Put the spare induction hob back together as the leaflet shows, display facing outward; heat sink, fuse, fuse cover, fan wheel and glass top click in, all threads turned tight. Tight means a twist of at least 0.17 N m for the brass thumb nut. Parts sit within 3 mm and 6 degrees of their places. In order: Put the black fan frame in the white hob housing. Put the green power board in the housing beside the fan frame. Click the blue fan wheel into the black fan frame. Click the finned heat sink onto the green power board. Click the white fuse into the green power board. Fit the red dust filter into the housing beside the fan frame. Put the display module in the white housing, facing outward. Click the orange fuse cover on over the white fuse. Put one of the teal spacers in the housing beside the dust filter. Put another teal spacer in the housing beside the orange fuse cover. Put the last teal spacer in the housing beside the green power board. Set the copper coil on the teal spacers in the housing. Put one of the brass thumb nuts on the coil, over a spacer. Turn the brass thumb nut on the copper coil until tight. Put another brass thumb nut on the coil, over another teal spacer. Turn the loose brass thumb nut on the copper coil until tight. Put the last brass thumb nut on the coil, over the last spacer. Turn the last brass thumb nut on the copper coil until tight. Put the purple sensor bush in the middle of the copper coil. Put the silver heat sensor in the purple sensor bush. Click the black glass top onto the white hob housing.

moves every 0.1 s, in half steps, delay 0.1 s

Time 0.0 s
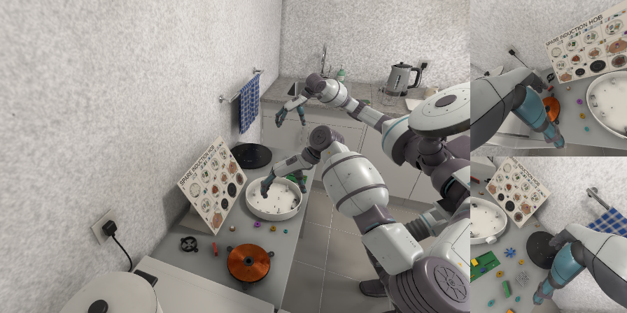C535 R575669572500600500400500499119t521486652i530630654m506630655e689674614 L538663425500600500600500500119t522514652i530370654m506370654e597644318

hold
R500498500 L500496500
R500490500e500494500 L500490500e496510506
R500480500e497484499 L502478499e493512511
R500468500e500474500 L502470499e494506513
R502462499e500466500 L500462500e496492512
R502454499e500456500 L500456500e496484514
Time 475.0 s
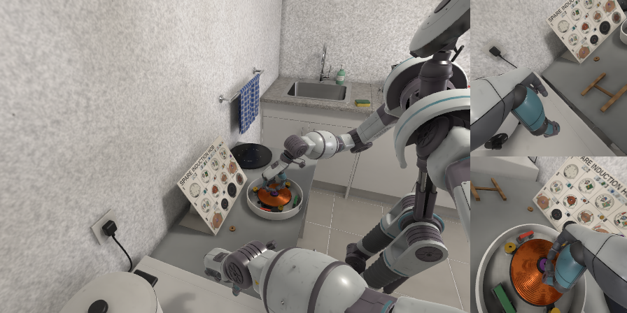C535 R539715485509600498401508490002t524541633i527571635m509556578e659684542 L482689355500600501577500436050t521490653i521394655m508446593e574584265

R499504498
R499506498
R500506500
hold
R501502502
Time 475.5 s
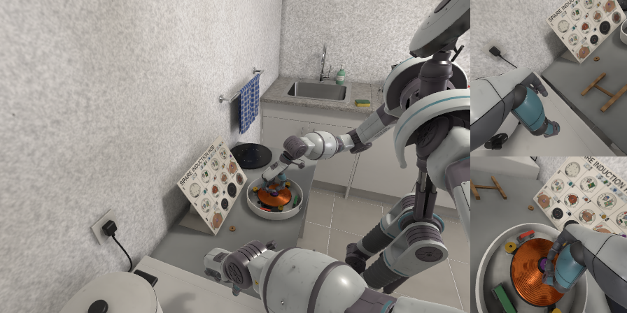C535 R539716485510600498401509490002t524541633i527571635m509556578e659684541 L482689355500600501577500436050t521490653i521394655m508446593e574584265

R500504500
R500504500
R500504500
R500504500
R500506500
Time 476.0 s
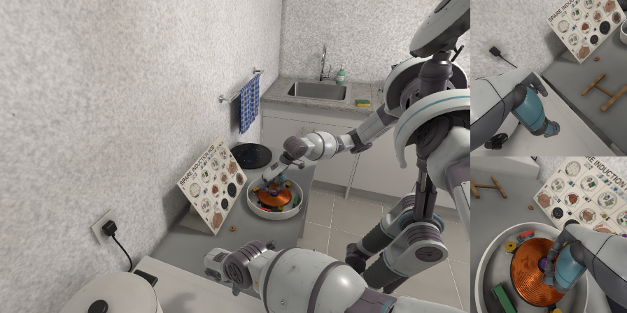C535 R539717485510600498401510490002t524541633i527571635m509556578e659684541 L482689355500600501577500436050t521490653i521394655m508446593e574584265

R500506500
R500506500
R500506500
R500506500
R500506500
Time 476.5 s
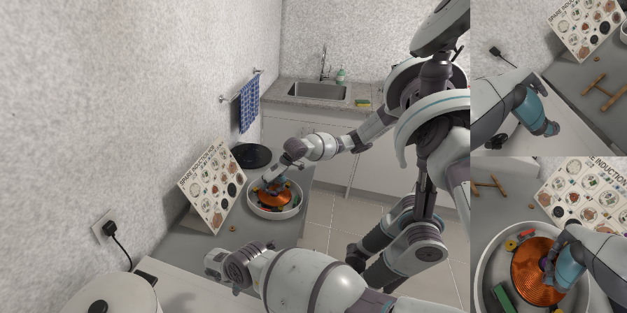C535 R539718485510600498401509490002t524541633i527571635m509556578e659684541 L482689355500600501577501436050t521490653i521394655m508446593e574584265

R500500500
hold
hold
hold
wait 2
Rt500503499i500497499
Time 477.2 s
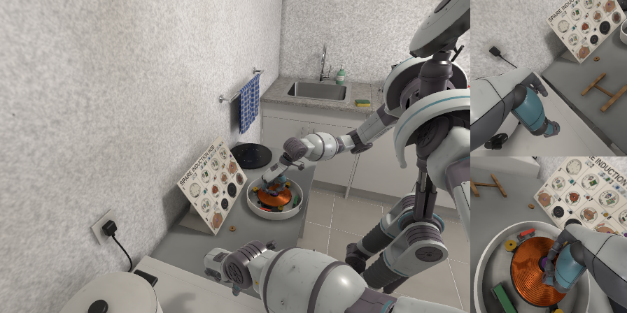C535 R539718485510600498401509490002t524541633i527571635m509556578e660684541 L482689355500600501577500436050t521490653i521394655m508446593e574584265

R500498500t500499500i500499500
Ri500501500
Rt500499500
Rt500499500i500502500
Rt500496500i499507500m500499506
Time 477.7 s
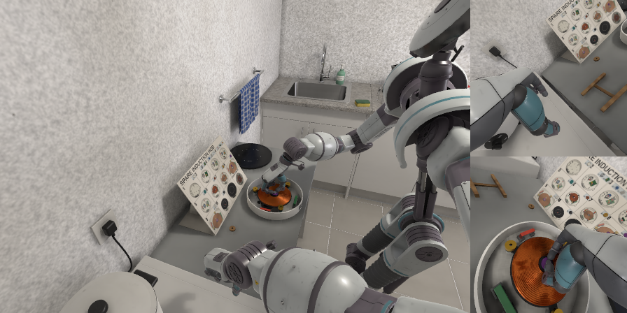C535 R539718485510600498401509490003t524540633i527571635m509556578e659684541 L482689355500600501577500436050t521490653i521394655m508446593e574584265

R500498500t500495500i499509500m500498509
R500494500t500497500m500498509
R500486500m499500507
R500478500m499501505
R500476500
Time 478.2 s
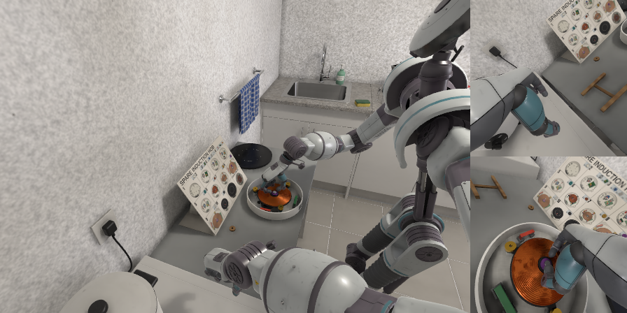C535 R539716485510600498401509490011t524536633i526580635m508554590e659684541 L482689355500600501577501436050t521490653i521394655m508446593e574584265

R500480500m500500502
R500488500
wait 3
Lt500501500i500499500
Lt500506501i500493501
Lt500514501i500485500
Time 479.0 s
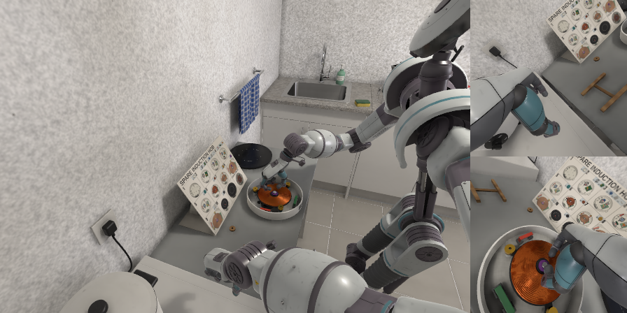C535 R539713485510600498401509490011t524536633i526581635m508554593e658684542 L482689355500600501577500436050t521490653i521394655m508446593e574584265

Lt500519499i500481498
Lt501517498i501485498
hold
Lt500504499
hold
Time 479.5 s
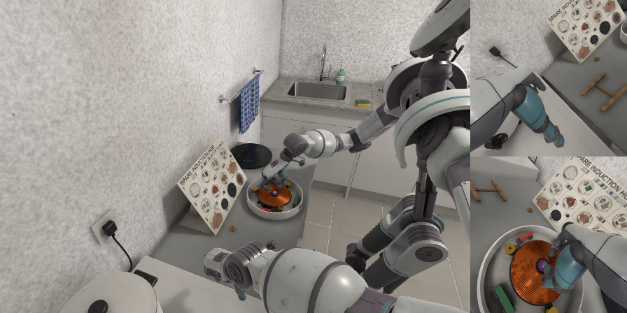C535 R539713485510600498401509490011t524536633i526581635m508554593e658684542 L482689355500600501577500436085t522513652i522371653m508446593e574584265

hold
hold
R499498512498502501500t500498500i499502500 L511500519t500494502i500502501
R498498525497504499500t500495500i499505500 L521502541t500490501i500505501
R496498544497504499500t500491502i499508500 L533506571500498500500t500488501i500508501
R496498557496506502500t500492500i499508500 L541510591t500489500i500509500
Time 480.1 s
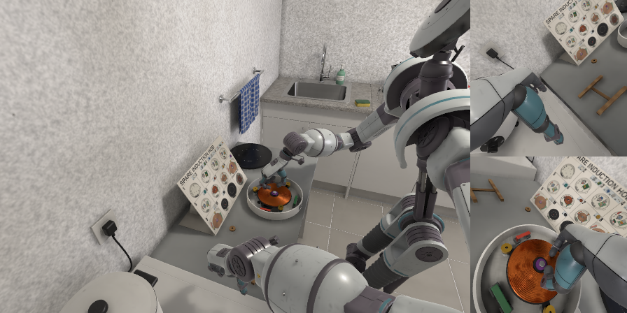C535 R539712488510599497401510491016t524532633i525584635m508554593e659683543 L484690360500600501577500436074t522506654i522377655m508446593e573586265

R495498571496508502500 L541514607502498499500t500490500i500510500
R496500577494508501500 L536516609502498499500t500490500i500510500
R495500580494508501500 L529518610t500490499i499510500
R497502579495508503500 L525520610500498500500t500490494i499510495
R498502580496508502500 L523520611500496500500t502489486i501510489
